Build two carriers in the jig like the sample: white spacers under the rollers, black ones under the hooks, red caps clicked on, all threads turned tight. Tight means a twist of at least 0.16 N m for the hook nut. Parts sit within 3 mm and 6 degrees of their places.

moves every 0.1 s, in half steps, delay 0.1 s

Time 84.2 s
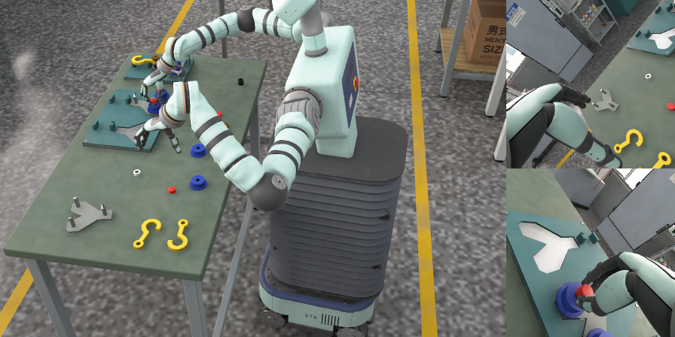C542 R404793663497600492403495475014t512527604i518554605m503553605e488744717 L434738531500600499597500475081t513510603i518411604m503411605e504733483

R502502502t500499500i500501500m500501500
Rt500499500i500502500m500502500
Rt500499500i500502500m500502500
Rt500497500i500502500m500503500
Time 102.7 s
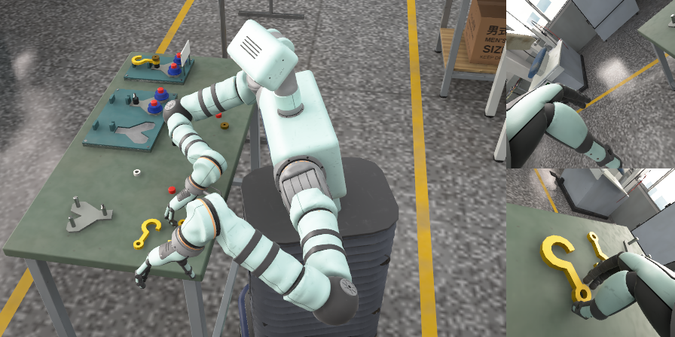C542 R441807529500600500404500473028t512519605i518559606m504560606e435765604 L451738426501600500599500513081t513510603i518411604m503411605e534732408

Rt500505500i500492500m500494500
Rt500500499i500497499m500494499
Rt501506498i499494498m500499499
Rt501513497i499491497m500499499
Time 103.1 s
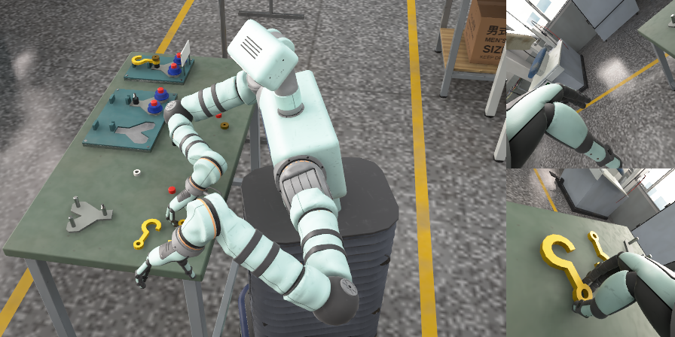C542 R441807529500600500404499473024t512518605i518556606m504555606e435766605 L451738426501600500599500513081t513510603i518411604m503411605e534732408

Rt502518496i499489497m500497499
Rm500496498
R504498503
R504484503t501515496i499488496
R502462502
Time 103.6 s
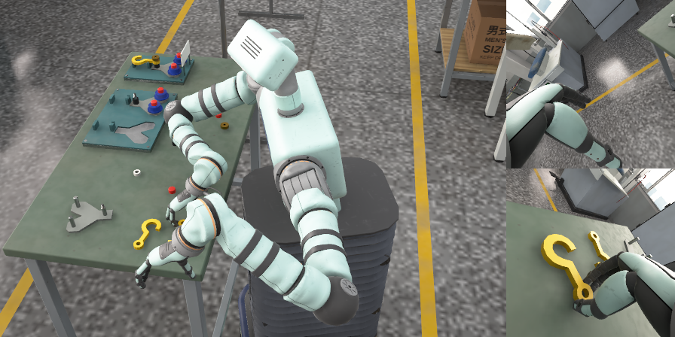C542 R442807529500600500404500473022t512521605i518556606m503555605e435766605 L451738426501600500599500513081t513510603i518411604m503411605e534732408

R499430504
R499400508
R489406539500504500500
R471430581500510500500e493444580
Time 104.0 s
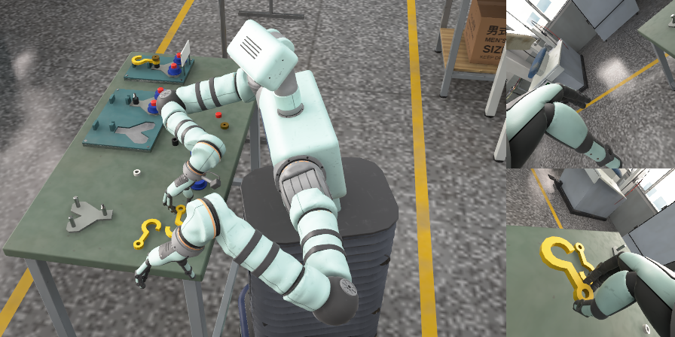C542 R441790531500600500404499473022t512520605i517555606m503555605e431755603 L451738426501600500599500513081t513510603i518411604m503411605e534732408

R451458604500518500500e513474609
R435482608500524500500e529494615
R430494610502532500500e537496610
R438500617502538500500e544490605
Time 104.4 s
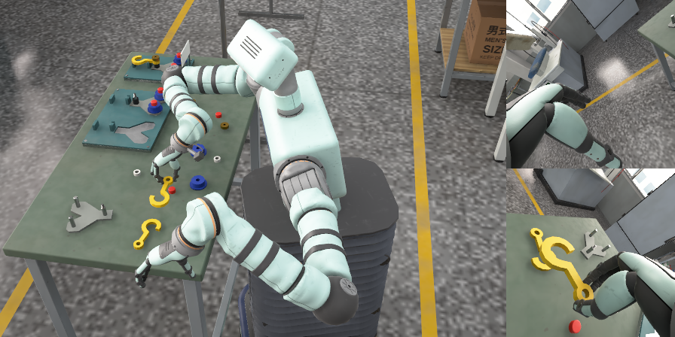C542 R429783552500600499401500488022t512520605i517555606m503555605e433748625 L451738426501600500599500513081t513510603i518411604m503411605e534732409

R447498624502542500500e553480602
R456498631502546500500e559472597
R469498635500548500500e568466592
R479498636500548502500e574466581
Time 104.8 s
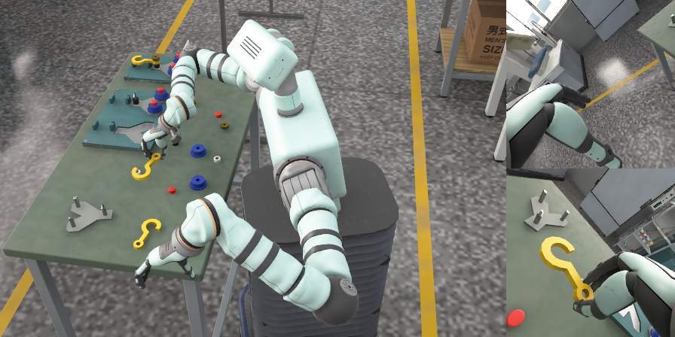C542 R418783579500600500402500520022t512520605i517555606m503555605e445743647 L451738426500600500599500513081t513510603i518411604m503411605e534732408

R474498632502548502500e570462566
R462498628502550500500e558464546
R455498625502550500500
R453498623502548500500
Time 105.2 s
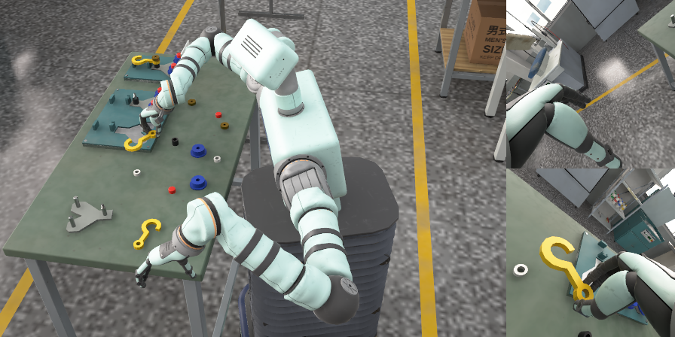C542 R411783608500600499416500554022t512520605i517555606m503555605e460735663 L452738426500600500599500513081t513510603i518411604m503411605e534732409

R453498625502548500500
R453498625502548500500
R455498625502548502500
R455498625502548502500
